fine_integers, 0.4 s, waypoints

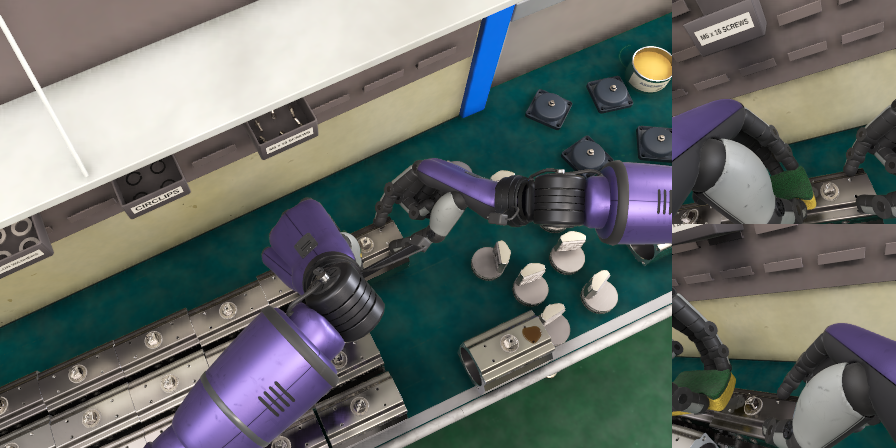R 854 -133 117, 5 71 -70, 100 -7 -1, 19, tips 28 50 217, 27 115 219, 11 77 116, -18 73 103, -38 71 94. L 855 -12 174, 9 -28 -96, -98 -19 -4, 44, tips 26 -43 219, 42 -113 220, 11 -114 220, -17 -71 113, -37 -69 102. Camera 420 196 1322, 38 -18 -91, -50 -87 -3
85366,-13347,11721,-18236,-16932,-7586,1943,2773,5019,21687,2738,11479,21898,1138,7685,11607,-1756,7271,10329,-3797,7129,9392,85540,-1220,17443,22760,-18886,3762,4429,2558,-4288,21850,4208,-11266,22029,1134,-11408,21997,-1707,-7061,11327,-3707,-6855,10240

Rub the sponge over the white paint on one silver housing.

85175,-13283,10923,-18295,-16877,-7350,1691,2689,5107,21667,2689,11293,21794,1130,7690,11600,-1799,7281,10305,-3694,7057,9463,84715,1653,18975,22713,-18874,3704,2938,2597,-4956,21745,4084,-10955,21948,1116,-11061,21887,-1713,-7057,11340,-3653,-6862,10243
